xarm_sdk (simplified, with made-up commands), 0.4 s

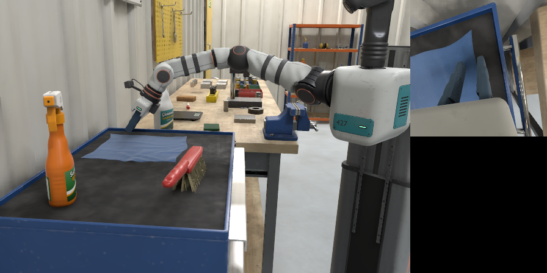R 476 -601 991, 40 -36 -84, -68 -74 0, 30. Camera 1052 485 1286, -62 -74 -26, -77 64 1
arm.set_servo_cartesian([476.0, -600.8, 991.4, -179.7, -32.5, -42.7])
arm.set_gripper_position(265)

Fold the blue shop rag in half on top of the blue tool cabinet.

arm.set_servo_cartesian([475.4, -599.8, 974.5, -179.6, -32.6, -42.7])
